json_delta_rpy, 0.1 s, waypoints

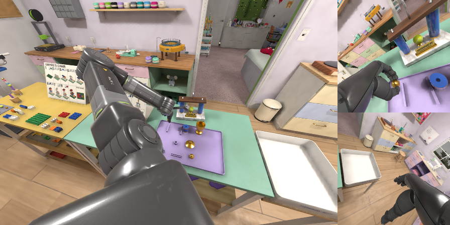R 455 -209 381, 0 0 -100, 100 0 0, 96, tips 15 -12 123, 21 106 124, 4 106 125, -13 107 122, -28 104 102. L 245 557 71, 1 0 -100, -40 -92 0, 18, tips 15 -29 124, 23 -62 125, 7 -63 125, -10 -40 59, -21 -40 54. Base. Head 66 42. Camera 31 77 613, 29 67 -68, 91 -41 -1

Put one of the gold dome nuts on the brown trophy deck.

{"right": {"position": {"x": 0.9, "y": 0.1, "z": -0.4}, "rotation": {"roll": 0.1, "pitch": 0.2, "yaw": 0.0}, "thumb": {"thumb_x": -0.1, "thumb_y": 0.0, "thumb_z": 0.0}}, "left": {"position": {"x": 42.7, "y": 0.5, "z": 39.1}, "rotation": {"roll": 0.1, "pitch": 0.2, "yaw": 12.0}, "grip": 0.04, "thumb": {"thumb_x": 0.9, "thumb_y": -9.5, "thumb_z": -2.0}, "index": {"index_x": 0.0, "index_y": 5.0, "index_z": -1.0}, "middle": {"middle_x": -0.6, "middle_y": 4.4, "middle_z": -1.2}, "ring": {"ring_x": 0.0, "ring_y": -1.0, "ring_z": -1.9}, "little": {"little_x": 0.1, "little_y": -0.8, "little_z": -1.3}}, "base": {"forward": -0.4, "left": 0.5, "turn_left": 0.0}}
